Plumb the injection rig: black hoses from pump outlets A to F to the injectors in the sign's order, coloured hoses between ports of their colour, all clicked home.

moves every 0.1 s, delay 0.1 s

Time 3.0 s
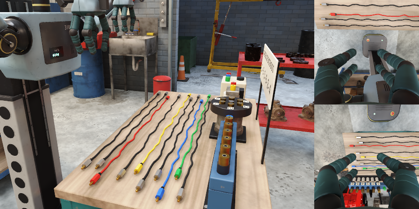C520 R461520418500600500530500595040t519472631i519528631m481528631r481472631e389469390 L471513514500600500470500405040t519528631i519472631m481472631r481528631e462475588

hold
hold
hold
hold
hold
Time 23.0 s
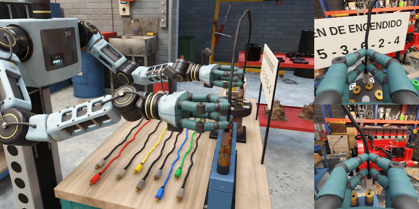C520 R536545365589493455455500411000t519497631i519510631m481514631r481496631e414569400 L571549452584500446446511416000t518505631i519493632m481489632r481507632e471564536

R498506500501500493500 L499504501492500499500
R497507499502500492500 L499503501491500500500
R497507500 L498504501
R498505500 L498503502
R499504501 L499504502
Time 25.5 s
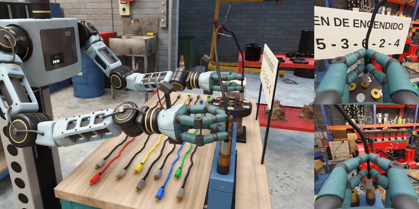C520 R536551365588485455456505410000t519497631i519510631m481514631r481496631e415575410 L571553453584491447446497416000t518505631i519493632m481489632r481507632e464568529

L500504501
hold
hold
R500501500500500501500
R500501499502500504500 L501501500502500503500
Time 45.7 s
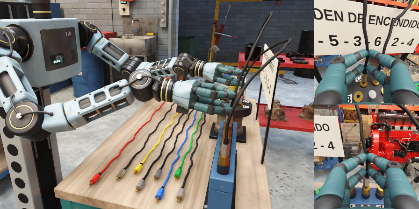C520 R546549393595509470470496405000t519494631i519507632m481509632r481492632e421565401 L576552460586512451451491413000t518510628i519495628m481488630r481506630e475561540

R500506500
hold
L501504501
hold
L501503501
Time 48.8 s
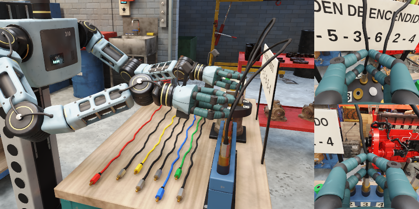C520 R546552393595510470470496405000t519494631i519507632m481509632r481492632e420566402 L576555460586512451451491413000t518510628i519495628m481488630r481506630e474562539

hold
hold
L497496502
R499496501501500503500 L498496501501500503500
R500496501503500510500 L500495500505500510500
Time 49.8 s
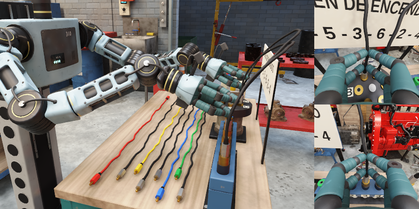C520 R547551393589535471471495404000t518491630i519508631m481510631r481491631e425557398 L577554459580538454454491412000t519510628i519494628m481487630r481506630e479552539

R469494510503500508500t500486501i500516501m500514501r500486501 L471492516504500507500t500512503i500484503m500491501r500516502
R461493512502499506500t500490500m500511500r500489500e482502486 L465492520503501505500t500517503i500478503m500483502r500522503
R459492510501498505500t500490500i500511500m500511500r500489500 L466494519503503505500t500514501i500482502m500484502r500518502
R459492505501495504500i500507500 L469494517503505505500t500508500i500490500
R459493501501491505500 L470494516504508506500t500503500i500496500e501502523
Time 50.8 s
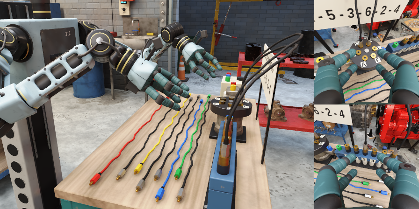C520 R517547395584553489489496401040t518472631i519528631m481528631r481472631e406553383 L552549472563558448440493420041t519529631i519472631m481472631r481528631e480555555

R460503484501484511500e465478482 L469501516510516509500
R461503483500485511500e466479485 L468502516510516508500
R461504482500485511500 L469503516510516508500
R462505481499484511500 L469504515510517508500
R463507480498484511500 L469506515511517507500
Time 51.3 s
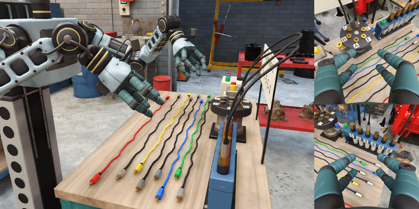C520 R498548388574567509516497401041t518472631i519528631m481528631r481472631e390545376 L537549479540573444422495438041t519529631i519472631m481472631r481528631e480552562

R463507479497483512500 L469507515512516507500
R464508478497483512500 L469508514512516506500
R464509478497483512500 L469509514512516506500
R465510477496483512500 L470510514512517505500
R465511477495483512500 L470511514512517504500
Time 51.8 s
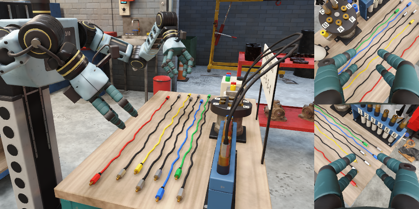C520 R483552380557579523540498409041t518472631i519528631m481528631r481472631e381538373 L524552484520585451409497458041t519529631i519472631m481472631r481528631e481551565

R466512477493483512500 L470511514512517504500e501494508
R466513477493483512500 L470513513512516503500e502490511
R467514477492483512500 L470514513512516503500e502488513
R467515477491482511500 L471516513513516502500e502486513
R468516477490482511500 L471516512513517502500e502486511
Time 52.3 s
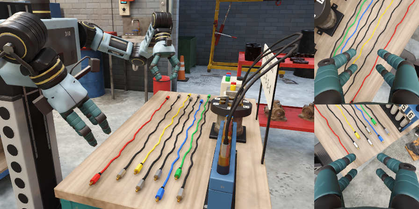C520 R468558370536589528563498422041t518472631i519528631m481528631r481472631e378534373 L510557490506593463402499481041t519529631i519472631m481472631r481528631e481548569

R468517477489481511500 L472518512513517501500e502486510
R469518477489482511500 L472519512512517501500e502487509
R470521478488482510500 L474521511512516500500e502488507
R471522479487482510500 L475523510512516500500e502489505
R474524481486481509500 L479524509512516499500e503488501
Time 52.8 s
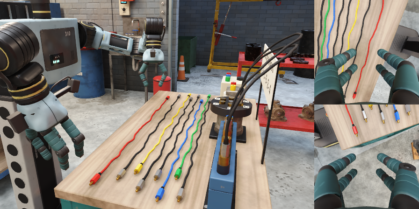C520 R455566359516597520582499443041t518472631i519528631m481528631r481472631e376531373 L499566495499598481400500506041t519529631i519472631m481472631r481528631e482542574

R478524484486481508500 L482525507512517498500e504488497
R483524489487483507500 L487523505511516498500e505487494
R488522493488486505500 L491521503509514498500e504491494
R493517497491490503500 L495515502507509498500
R496509499495494502500
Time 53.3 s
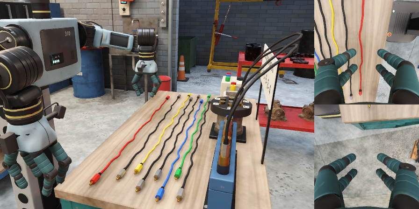C520 R447575353502600505593499464041t518472631i519528631m481528631r481472631e372526373 L493575497499600497404500527041t519529631i519472631m481472631r481528631e483537574

L499503501501502499500
L500500501
hold
hold
B500503500
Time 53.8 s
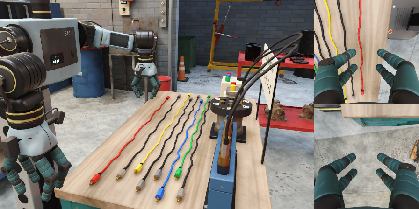C520 R446578352500600501595500469041t518472631i519528631m481528631r481472631e372526373 L492577498501600500405501532041t519529631i519472631m481472631r481528631e483537573

B501513500
B503528500
B505543500
B506554500
B507560500
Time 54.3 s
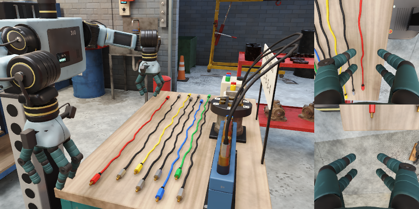C520 R451578364501600501595500469041t518472631i519528631m481528631r481472631e376526382 L497577509501600500405501532041t519529631i519472631m481472631r481528631e487537582

B507563500
R498501499 B507561500
B506556500
B505546500
B504533500
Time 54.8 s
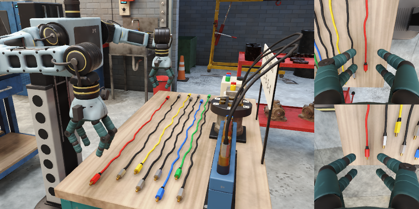C520 R464578393500600500595500469041t518472631i519528631m481528631r481472631e388526410 L510578538501600500405501532041t519529631i519472631m481472631r481528631e500537610

B502518500
hold
hold
hold
hold
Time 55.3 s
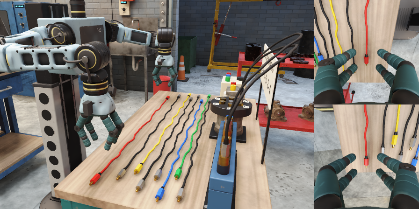C520 R466578398501600501595500469041t518472631i519528631m481528631r481472631e392526419 L512577543501600500405501532041t519529631i519472631m481472631r481528631e504537618

hold
R500504504t500506500i500494500m500494500r500505500 L500507504t500494500i500506500m500506500r500494500
R499512504t500512500i500488500m500488500r500511500 L500513503t500488500i500512500m500512500r500488500
R499519504500499500500t500512500r500511500 L500520503500501500500t500488500i500512500m500512500r500488500
R499521505t500507500i500490500m500490500r500511500 L501522503t500496499i500505499m500506499r500494499
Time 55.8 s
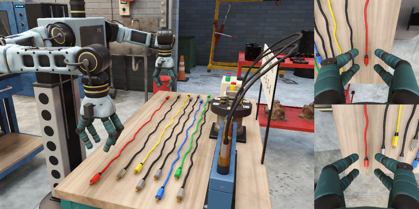C520 R466581399500600501595500469026t518479631i519521631m481521631r481478631e392526419 L513580544501600500405501532026t519521631i519479631m481479631r481521631e503538619

R500522505500498500500t500508497i500487496m500487496r500513496 L501524504t500485494i500522491m500522491r500478491
R500522506t500503500i500496500m500496500r500503500 L501525504500501500500t500494498i500509497m500509497r500491497
R500522506499499500500t500510497i500486495m500486495r500513495 L501525504t500483493i500524488m500524488r500476488
R500521505499499500500t500519491i500473485m500474485r500526485 L500524504t500502501i500499501m500500501r500500501
R500519504t500504499i500494498m500494498r500506498 L500522503t500491496i500514493m500516492r500484492
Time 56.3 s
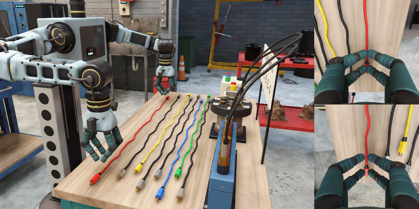C520 R467589401500600501596500471005t518489630i519510629m481510629r481489629e392528419 L513590545500600500406500533000t519508628i519495626m481494627r481506627e502542620

R500517503t500493503i500509504m500509504r500493504 L500519502t500505503i500493504m500495503r500505503
R499516502i500510504r500492504 L500517502t500504502i500495503m500496502r500504502
R499515501 L499516501t500505503i500490504m500491503r500508503
R499515501i500504501m500503501r500497501 L499516501m500494502
R499514501 L499515501i500495502
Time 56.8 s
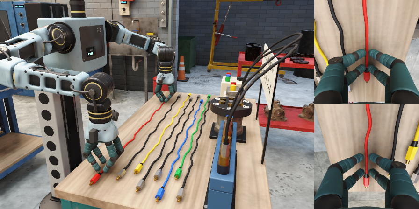C520 R467598401500600500596500472010t518487631i519513631m481513631r481487631e393532419 L513599545500600500406500533007t519513630i519490630m481489630r481511630e500545621

R499510501 L500513502i500498501r500502501
R500509501t500504500i500495500m500495500r500504500 L500513501t500497501i500503501m500503501r500498501
Ri500495500m500495500 L501513501501500501500m500503501
hold
Rt500504500i500495500m500495500r500504500 L501514501t500496500i500505500m500504500r500497501
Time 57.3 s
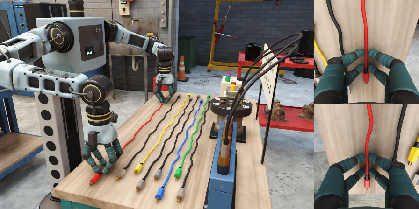C520 R466599402501600500596499472006t518489631i519511631m481512631r481490631e393533419 L513599545501600499406501534007t518511631i519487631m481487631r481511630e500545621

Rt500504500i500495500m500495500r500504500 Lt500495500i500506500m500505500r500496501
Rt500504500i500495500m500495500r500504500
Rt500504500i500495500m500494500r500505500 Lt500496500m500505500
Rt500505500i500494500 Lt500495500i500506500m500506500r500499500
Rt500506499i500493499m500493499r500506499 Lt500495500r500500499
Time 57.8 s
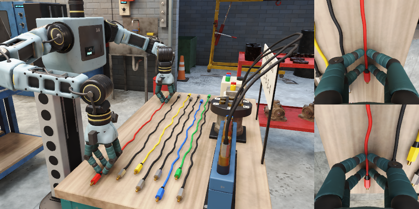C520 R467599401502600499596498472001t518492632i519509632m481511632r481492632e393533419 L513599545502600499406502533002t518506631i519488632m481490632r481510631e500545621

Rt500507499i500492499m500497499r500507499 Lt500494500i500502499m500507499
Rt500503499i500496499 Lt500486493i500521489m500521489r500480490
Rt500509496i500487494m500486494r500512494 Lt500475483i500539473m500537473r500463475
Rt500522487i500467479m500467480r500530480 Lt500467473i500549456m500546456r500454459
Rt500532477i500454461m500454462r500543462 Li500548457m500545458r500455460
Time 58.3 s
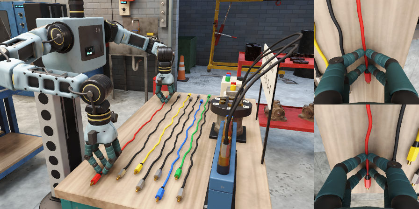C520 R467599401502600500596498471000t518493632i519509632m481511632r481493632e393533419 L513599545502600499406502534000t518504631i519489632m481492631r481510630e500546621

R500509500t500535473i500452454m500451455r500546455 L500513501t500468474
R500503501t500533474 L501507501
R500495501 L501499501
R500482501 L500486501
R499471501 L500475501
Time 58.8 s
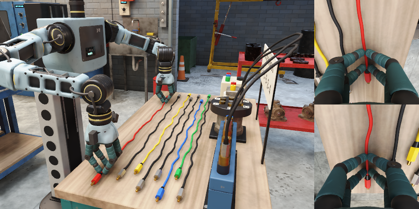C520 R467599401500600500596500472000t519495631i519507632m481510632r481493632e393533419 L513599545501600500406501533000t518504631i519489632m481492631r481509630e500546621

R498473501 L498475502t500469477i500546461m500544461r500457464
Lt500474482i500541470m500539470r500462472
Lt500479487i500534479m500532479r500468481
Li500535478m500533478r500468480
Lt500475484i500539473m500537473r500464475
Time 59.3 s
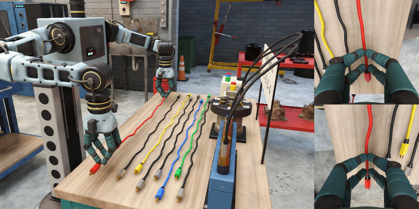C520 R467591401500600500596500472000t519495631i519507632m481510632r481493632e392529419 L513592545500600500406500533000t518504631i519489632m481491632r481509631e501543621

L500500501t500473481i500542468m500541468r500461470
Lt500470478i500545463m500543463r500458465
R499495502500501500500 L500498501499500500500t500468474i500548457m500546457r500455459
R500485502501503499500 L500491502496498501500e500493506
R501473504503506499500 L501484502493497502500e498492512
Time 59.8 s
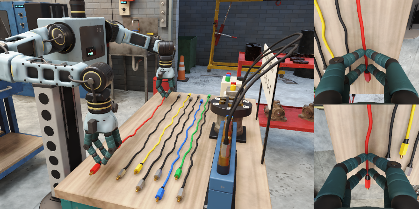C520 R467591401500600500596500471000t519495631i519507632m481510632r481493632e392529419 L513592545500600500406500533000t518503630i519490631m481491632r481509631e501543621

R504462507505510498500 L502476503488494503500t500469476
R507456512507513497500 L504472503485493504500
R513453518509516496500 L507468503482491505500
R517454524510517495500 L510467503480490504500
R522457528511518495500 L513466503479489504500
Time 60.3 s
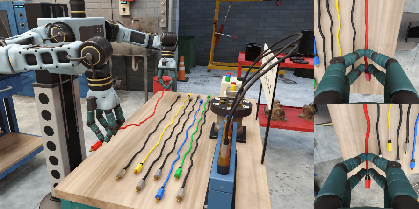C520 R470574406505599509589499455000t519495631i519507632m481510632r481493632e393527419 L515581545496598480403500524000t518503630i519490631m481491632r481509631e499540629

R524460532510518494500 L515466503479489503500
R527463535510517493500 L518466504480488502500
R529466537510517493500 L520467504480488500500
R530469538510516492500e521505500 L522468505481487499500
R532472540510516491500 L523469504481487499500
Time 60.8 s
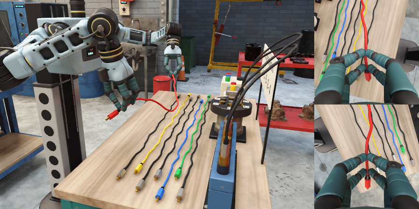C520 R481558418517597520576500435000t519495631i519507632m481510632r481493632e402535419 L522567546498588453400502508000t518503630i519490631m481491632r481509631e493537639

R532475540509515490500 L524470505481487498500
R533477541509515489500 L525471505482487497500
R534479541509514489500 L527473506483487496500
R535481542509514488500 L528474506483487496500
R535483542508513488500 L528476507484487495500e488494513
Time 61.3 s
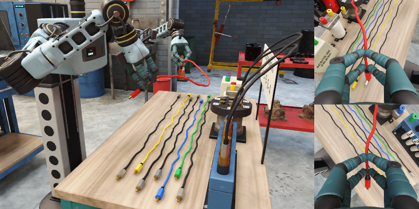C520 R496547435535590526559500419000t519495631i519507632m481510632r481493632e411537420 L533554547511573432401504488000t518503630i519490631m481491632r481509631e487535646

R535484542508513487500 L527477507484486494500
R536486543508512486500 L527479507486486493500
R536487542507511486500e528518513 L527481507486486493500
R537489542507511486500 L527483508487486493500
R538490542506510485500 L527485508488486493500
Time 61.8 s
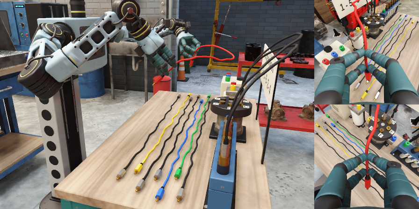C520 R514540455558577527541501409000t519495631i519507632m481510632r481493632e422542423 L547543549533552422407507465000t518503630i519490631m481491632r481509631e483533651

R538491542506510484500 L526487508488486492500
R538493542506509484500 L525489508489486492500
R539495541506508484500 L524492507490485491500
R539496541505508484500 L524494507491485491500
R540498540504507483500 L524497506492485491500
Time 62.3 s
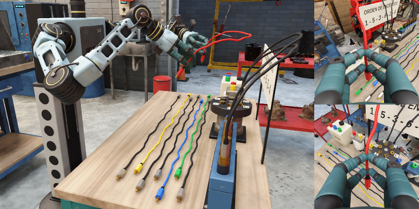C520 R532536473576560524528502404000t519495631i519507632m481510632r481493632e435549431 L560538553555534424417509444000t518503630i519490631m481491632r481509631e481534652

R540499540504507483500 L524498505492485492500
R541501539504506482500 L523500504493485492500
R542502538504506482500 L523502503494485491500
R543504537503505482500 L524505502495484491500
R544506536503505482500e519516538 L525507501495484491500
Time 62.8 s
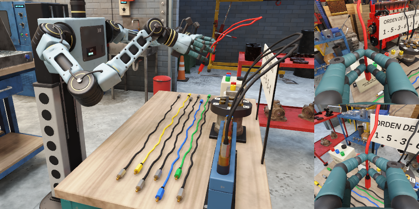C520 R551535490591538519519502402000t519495631i519507632m481510632r481494632e446556444 L571538555574519435433511427000t518503630i519490631m481491632r481509631e482540650

R545509534503505481500e517515541 L525509499496483492500
R544511532503505481500e515515543 L525511498497482492500
R542514528503504480500 L523512497497482492500e505542460
R538515523502503481500 L521513496498482493500
R533516517501503483500 L518512495498484494500
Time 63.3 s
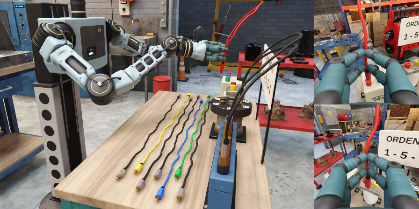C520 R571538504598511514513503401000t519495631i519507632m481510632r481493632e454562461 L583542555589506454454514412000t518503630i519490631m481491632r481509631e485557637

R527516512501502487500 L514510495499487495500
R521515507500502490500 L511509496500490497500
R514513504500501494500 L508506497500493498500
R507509501
hold
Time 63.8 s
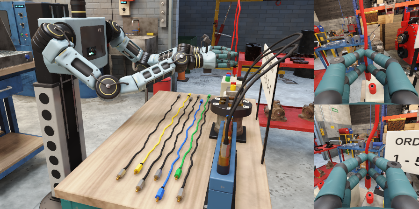C520 R582543509599495511512503401000t519495631i519507632m481510632r481493632e457565477 L589546554595500469469515406000t518503630i519490631m481491632r481509631e485567624

L499499499
hold
hold
hold
R499499499500500499500
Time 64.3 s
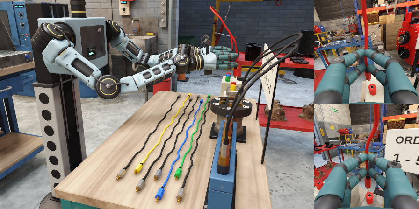C520 R582544509599495511511502401000t519495631i519507632m481510632r481493632e457565479 L589546554595500470470514406000t518503630i519490631m481491632r481509631e485568623

R498499498 L498499498
L498499497
hold
R498500498
hold
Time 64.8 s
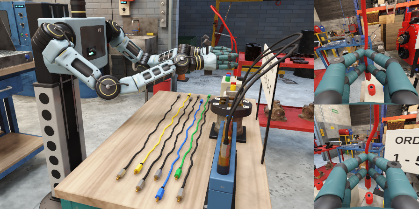C520 R582544509599494511511502401000t519495631i519507632m481510632r481493632e457566479 L589546553595500470470514406000t518503630i519490631m481491632r481509631e485568622

hold
hold
hold
hold
hold
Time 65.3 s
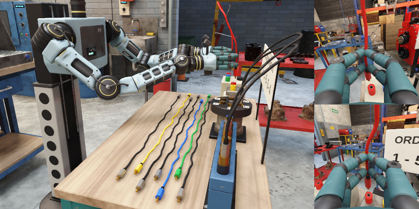C520 R582544509599494511511502401000t519495631i519507632m481510632r481494632e456566479 L589546553595500470470514406000t518503630i519490631m481491632r481509631e485568622

hold
R499501499500500502500 L499501499501500504500
R499503498501500504500 L499503498502500508500
R499505498501500506500 L499504497503500512500
R499506498501500506500 L499504496503500512500
R499505498500500505500 L499504497
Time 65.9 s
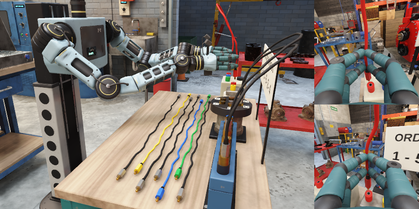C520 R582546508599498511511503401000t519495631i519507632m481510632r481493632e457565477 L589547553595508470469514406000t518503630i519490631m481491632r481509631e487566623

R498504499 L499503499501500504500
R498504500 L499504500
R498505500 L499505500
R499507500 L500507499
R500507499 L500507499
